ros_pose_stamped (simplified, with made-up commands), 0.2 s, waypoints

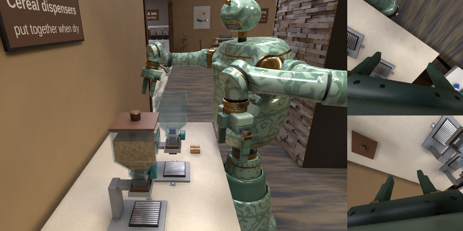R 464 -196 1066, 27 12 -96, -38 92 1, 56. L 324 391 1039, 0 0 -100, 0 100 0, 110. Base. Camera 647 899 1375, -26 -89 -37, -96 29 -3
right_pose: {position: {x: 0.4638, y: -0.1957, z: 1.0663}, orientation: {x: -0.191, y: 0.970, z: 0.032, w: 0.145}}
right_gripper: {position: 0.0562}
left_pose: {position: {x: 0.3245, y: 0.3905, z: 1.0386}, orientation: {x: 0.000, y: -1.000, z: 0.000, w: 0.002}}
left_gripper: {position: 0.1100}
base: {forward: 0.0000, left: 0.0000, turn_left: 0.000}

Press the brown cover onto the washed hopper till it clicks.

right_pose: {position: {x: 0.4806, y: -0.2380, z: 1.0316}, orientation: {x: -0.132, y: 0.981, z: 0.020, w: 0.139}}
left_pose: {position: {x: 0.3245, y: 0.3907, z: 1.0384}, orientation: {x: 0.000, y: -1.000, z: 0.000, w: 0.002}}
base: {forward: 0.0001, left: 0.0000, turn_left: 0.000}
